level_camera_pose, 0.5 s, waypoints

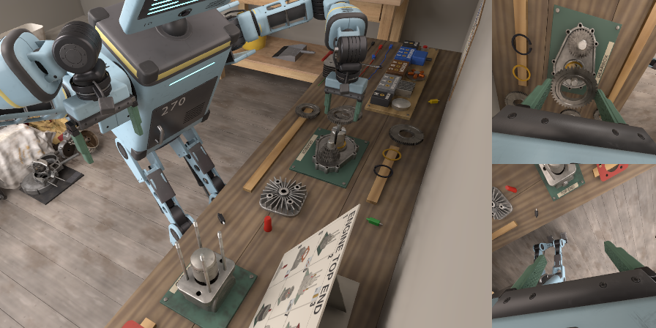R -300 455 594, 0 100 0, -68 0 -73, 110. L 266 640 939, 0 100 1, -86 0 50, 81. Base. Camera 800, -3 67 75, 100 5 0
R425614398500600500432500427110 L566660485500600501414500550081 B500500500

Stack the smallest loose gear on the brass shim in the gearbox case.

L566672485500600501414500550071
